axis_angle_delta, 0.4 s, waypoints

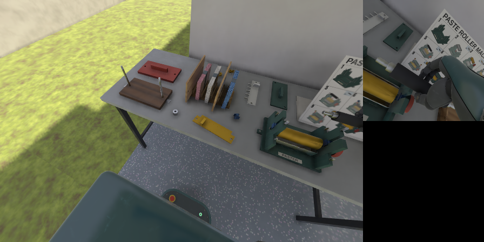R 556 -397 203, -1 -1 -100, 100 1 -1, 26, tips 15 26 124, 23 67 125, 6 67 125, -10 43 56, -22 42 51. Base. Head 25 57. Camera 115 29 547, 50 23 -84, 43 -90 0

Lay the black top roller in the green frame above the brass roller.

position: 0.1 -0.2 0.0; rotation: 0.56 -0.23 -0.80 0.8; gripper: 1.1; thumb: 0.2 2.1 -0.6; index: -0.1 -1.1 -0.3; middle: -0.1 -0.9 -0.4; ring: 0.0 0.0 0.0; little: 0.0 0.0 0.0
base: -0.6 2.2 0.0
